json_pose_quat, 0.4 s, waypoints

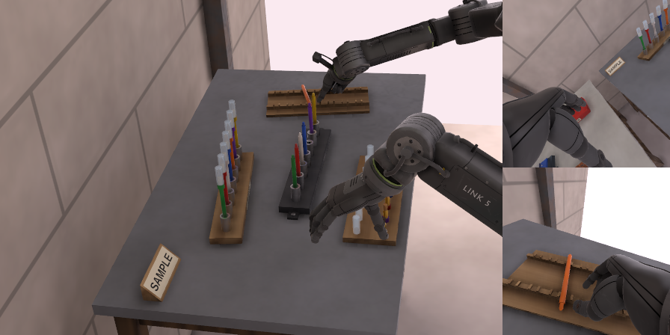R 561 -454 841, 49 8 -87, 0 -100 -9, 12, tips 13 24 104, 12 60 105, 5 37 61, -8 34 53, -18 32 49. L 363 436 1117, 0 0 -100, -100 0 0, 81, tips 13 10 103, 18 -89 104, 3 -90 105, -11 -90 102, -24 -88 86. Base. Camera 217 1435 1929, 23 -80 -56, -97 -22 -9
{"right": {"position": [0.561, -0.454, 0.841], "rotation": [0.043, -0.966, 0.014, -0.255], "gripper": 0.012, "thumb": [0.013, 0.024, 0.104], "index": [0.012, 0.060, 0.105], "middle": [0.005, 0.037, 0.061], "ring": [-0.008, 0.034, 0.053], "little": [-0.018, 0.032, 0.049]}, "left": {"position": [0.363, 0.436, 1.117], "rotation": [0.001, 0.707, -0.707, 0.000], "gripper": 0.081, "thumb": [0.013, 0.010, 0.103], "index": [0.018, -0.089, 0.104], "middle": [0.003, -0.090, 0.105], "ring": [-0.011, -0.090, 0.102], "little": [-0.024, -0.088, 0.086]}, "base": [0.000, 0.000, 0.000]}

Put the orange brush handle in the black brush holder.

{"right": {"position": [0.569, -0.463, 0.863], "rotation": [0.002, -0.970, -0.126, -0.207], "gripper": 0.009, "thumb": [0.012, 0.024, 0.104], "index": [0.012, 0.054, 0.105], "middle": [0.005, 0.037, 0.062], "ring": [-0.008, 0.034, 0.054], "little": [-0.018, 0.032, 0.050]}}
